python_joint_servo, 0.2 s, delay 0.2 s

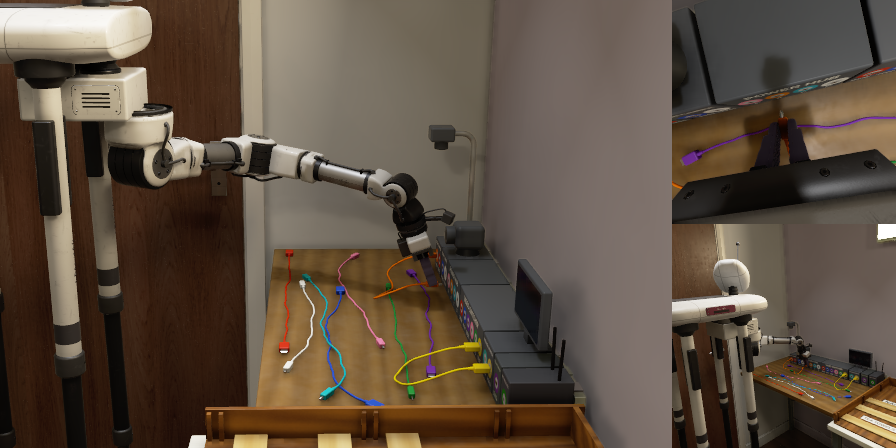R joints -60 83 97 88 -72 -65 -32, 856 153 59, 35 0 -94, 0 -100 0, 12. Torso joints 668. Base. Camera 590 -1668 728, 2 96 -28, 100 -2 1
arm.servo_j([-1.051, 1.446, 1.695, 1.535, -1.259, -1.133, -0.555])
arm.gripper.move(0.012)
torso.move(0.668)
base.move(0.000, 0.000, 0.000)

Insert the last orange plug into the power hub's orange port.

arm.servo_j([-1.030, 1.440, 1.702, 1.500, -1.253, -1.118, -0.547])
arm.gripper.move(0.000)
